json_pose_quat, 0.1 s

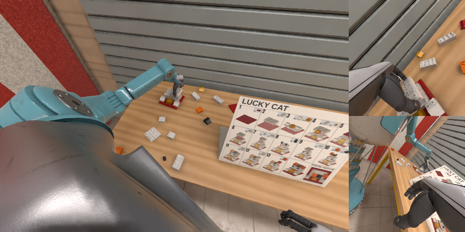R 343 -230 80, 3 17 -98, 17 97 17, 60, tips 15 10 125, 21 84 126, 4 85 125. L 555 455 79, -1 0 -100, -95 -32 1, 40, tips 16 -9 125, 15 -83 125, 7 -45 63. Base. Head 45 52. Camera 124 53 587, 43 43 -79, 71 -71 0
{"right": {"position": [0.343, -0.230, 0.080], "rotation": [0.009, 0.086, 0.992, 0.086], "gripper": 0.060, "thumb": [0.015, 0.010, 0.125], "index": [0.021, 0.084, 0.126], "middle": [0.004, 0.085, 0.125]}, "left": {"position": [0.555, 0.455, 0.079], "rotation": [0.003, 0.811, -0.585, -0.002], "gripper": 0.040, "thumb": [0.016, -0.009, 0.125], "index": [0.015, -0.083, 0.125], "middle": [0.007, -0.045, 0.063]}, "base": [0.000, 0.000, 0.000], "head": [0.786, 0.908]}

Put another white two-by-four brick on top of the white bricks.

{"right": {"thumb": [0.015, 0.009, 0.125]}, "left": {"position": [0.558, 0.453, 0.075], "rotation": [0.000, 0.810, -0.587, -0.002], "gripper": 0.025, "thumb": [0.016, -0.019, 0.124], "index": [0.016, -0.073, 0.125], "middle": [0.007, -0.044, 0.063]}}
